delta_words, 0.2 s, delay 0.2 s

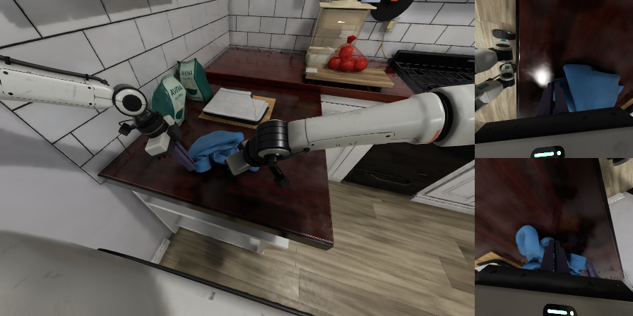R 1 423 327, -25 87 42, -86 0 -52, 3. L -159 424 340, 32 95 3, -10 0 99, 5. Base. Head 14 49. Camera 1324, 0 75 66, 100 0 0

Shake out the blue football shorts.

R right 34 up 35 near 35 ccw 12 tipright 6 open 1 L left 16 up 35 near 8 tipaway 4 cw 7 tipleft 2 close 1 B500500500 E501499
